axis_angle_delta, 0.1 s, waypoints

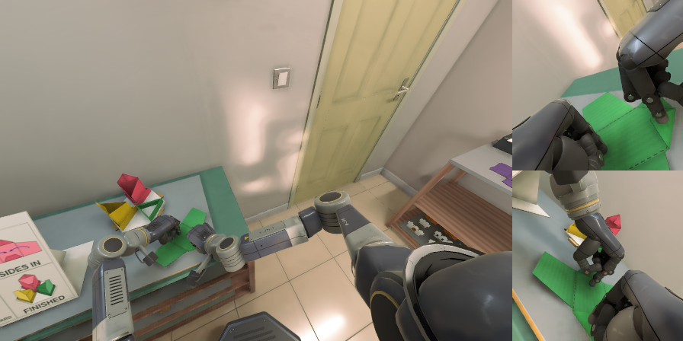R 426 131 33, 21 27 -94, 77 55 33, 0, tips 22 44 81, 17 47 124, 6 44 74, -10 40 66, -22 39 59. L 492 200 25, 16 -20 -97, -77 58 -25, 0, tips 21 -44 80, 17 -47 124, 6 -43 75, -10 -40 66, -22 -39 59. Base. Camera 111 -20 674, 70 -17 -70, -23 -97 0

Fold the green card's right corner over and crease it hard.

right position: 0.0 0.0 0.0; thumb: 0.0 0.1 0.0; index: -0.1 0.1 0.1; middle: 0.0 0.0 0.0; ring: 0.0 0.0 0.1; little: 0.0 0.0 0.0
left position: 0.0 0.0 -0.5; rotation: 0.59 0.81 0.02 0.5; thumb: 0.0 0.0 0.0; index: -0.1 -0.3 0.1; middle: 0.0 0.0 0.0; ring: 0.0 0.0 0.0; little: 0.0 0.0 0.0
base: 0.0 0.0 0.0
